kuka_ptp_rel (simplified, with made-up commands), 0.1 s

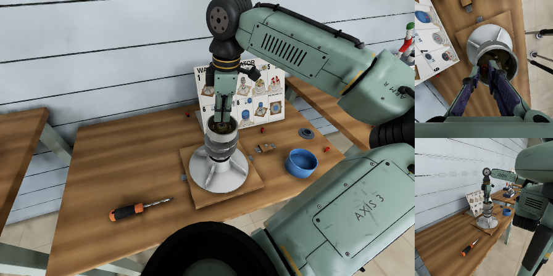R joints 65 110 -70 112 116 -100 -38, 635 -28 264, 0 0 -100, -100 -1 0, 18. Torso joints 600. Base. Head 2 49. Camera 234 2 607, 66 2 -75, 3 -100 0

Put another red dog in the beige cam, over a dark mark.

PTP_REL {A1 -0.07, A2 0.22, A3 0.40, A4 -0.38, A5 0.31, A6 -0.40, A7 -0.07}
GRIP(24.9)
